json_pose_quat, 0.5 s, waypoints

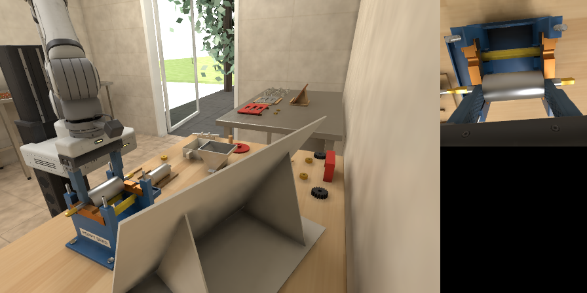R 517 -270 974, 0 0 -100, -3 -100 0, 80. Base. Camera 935 -554 1245, -39 83 -39, 91 41 -2
{"arm": {"position": [0.517, -0.270, 0.974], "rotation": [0.000, 1.000, -0.015, 0.000], "gripper": 0.080}, "base": [0.000, 0.000, 0.000]}

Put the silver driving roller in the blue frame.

{"arm": {"position": [0.517, -0.270, 0.973], "gripper": 0.095}}
